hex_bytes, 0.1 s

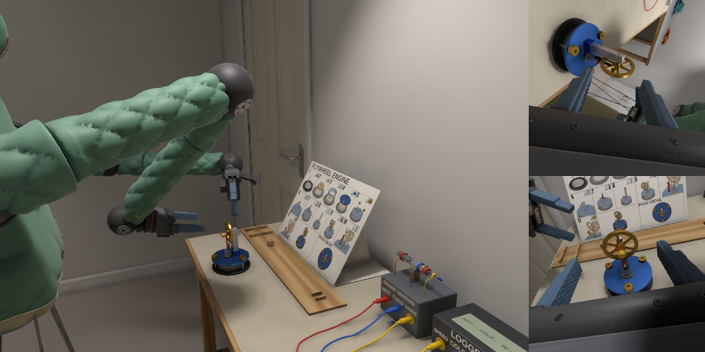R -224 446 1150, 91 22 35, 36 0 -93, 96. L -122 447 1296, 8 47 -88, 4 -88 -46, 60. Base. Camera 615, -1 26 97, 100 5 0

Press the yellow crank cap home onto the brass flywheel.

done
